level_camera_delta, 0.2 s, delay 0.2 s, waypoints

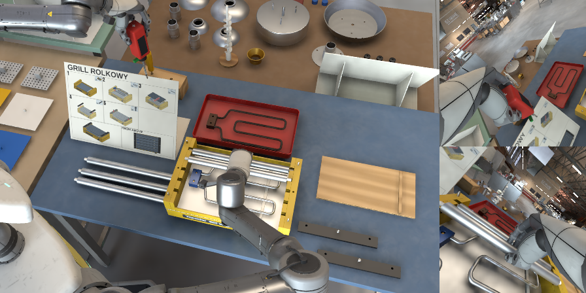R 14 1155 663, 7 96 27, 24 -28 93, 19, tips 16 32 134, 25 67 135, 7 67 135, -12 67 131. L -271 802 902, 0 100 0, -66 0 -75, 36, tips 14 -24 134, 26 -75 135, 7 -76 135, -11 -47 60. Base. Camera 1280, -3 84 54, 100 4 0

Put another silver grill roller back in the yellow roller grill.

R500512499500500501486t499526490i498486495m500492497r500496499 L499498500500499500485t506463487i497518495m499519493r500501500 B500501500
